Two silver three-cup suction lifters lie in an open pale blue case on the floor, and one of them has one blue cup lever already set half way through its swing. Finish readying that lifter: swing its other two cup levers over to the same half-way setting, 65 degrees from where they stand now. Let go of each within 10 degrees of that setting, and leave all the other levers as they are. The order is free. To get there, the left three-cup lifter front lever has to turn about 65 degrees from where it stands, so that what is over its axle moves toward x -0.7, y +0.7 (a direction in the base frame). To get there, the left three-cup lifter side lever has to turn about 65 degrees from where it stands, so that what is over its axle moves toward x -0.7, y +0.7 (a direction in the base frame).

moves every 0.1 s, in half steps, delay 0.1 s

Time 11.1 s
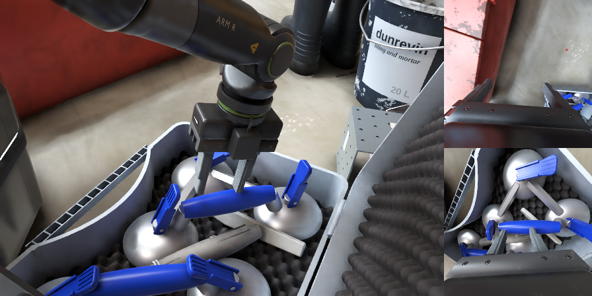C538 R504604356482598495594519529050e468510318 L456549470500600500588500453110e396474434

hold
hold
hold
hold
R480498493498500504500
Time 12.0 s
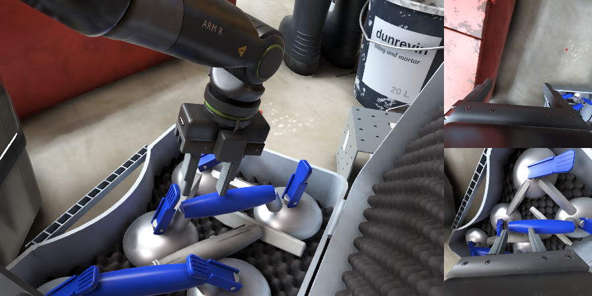C538 R499605353478597493593523528045e466511317 L456549470500600500588500453110e396474434

R498520502498500506523
R494514498
R496516498500500502527
R494514498498500506500
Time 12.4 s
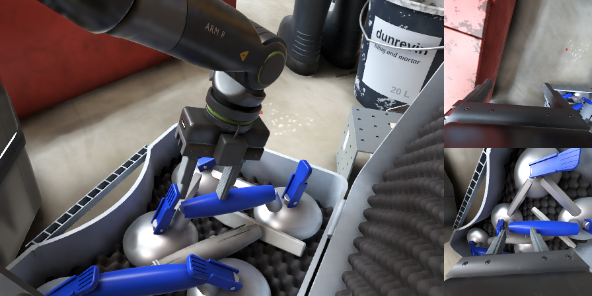C538 R498605353475596492592526528053e467511319 L456549470500600500588500453110e396474434

R490512497497500510532
R490512497497500510500
R488510497497500512536
R486510495
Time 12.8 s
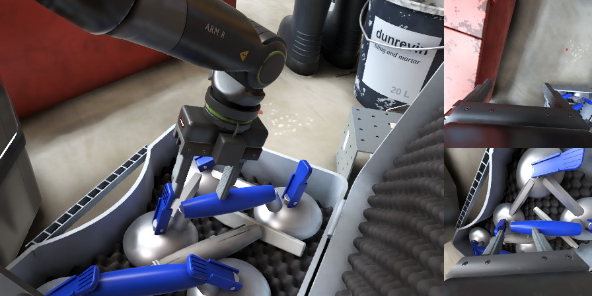C538 R497605353473596492592528528063e467511318 L456549470500600500588500453110e396474434

R484510495497500512540
R482510495497500512538
R480510493497500510500
R478510494497500510500
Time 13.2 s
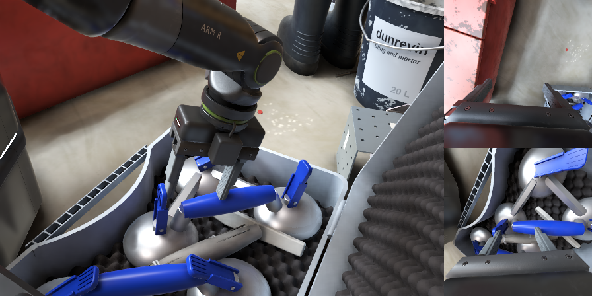C538 R496605353474596492592527528075e465511316 L456549470500600500588500453110e396474434

R480510493499500508506
R488510497500500502500
R500508500502500496500
R504498502500500498500
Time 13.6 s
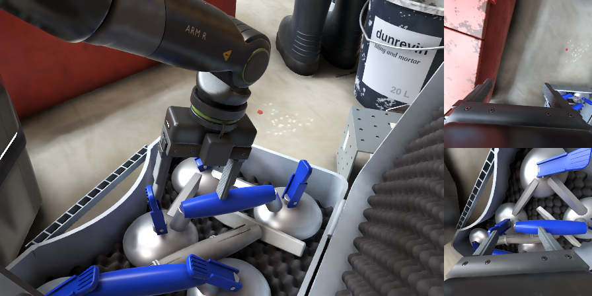C538 R495605353479597494593522529079e463511314 L456549470500600500588500453110e396474434

R500484500
R498484500500500502500
hold
hold
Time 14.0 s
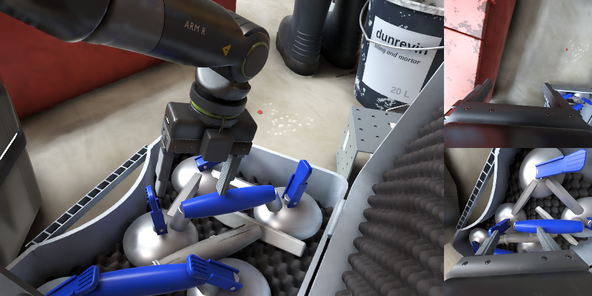C538 R495603352478597494593522528081e462511312 L456549470500600500588500453110e396474434

hold
R504490500
R506480502
R504466504
